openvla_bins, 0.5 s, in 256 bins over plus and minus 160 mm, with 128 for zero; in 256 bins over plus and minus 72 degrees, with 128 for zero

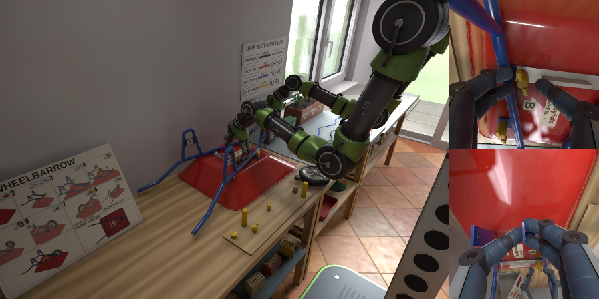R 199 -102 1346, -25 95 20, 75 32 -58, 0, tips 0 -7 144, 12 7 146, -12 6 146. L 51 30 1181, -1 88 48, -75 -32 58, 27, tips 0 22 145, 12 -22 147, -12 -22 146. Base. Camera 730, 1 -88 -48

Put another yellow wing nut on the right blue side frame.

128 131 130 128 128 128 0 128 128 128 128 128 128 128 128 128 133 101 114 131 123 124 54 128 128 128 128 128 128 128 128 128 128 128 128
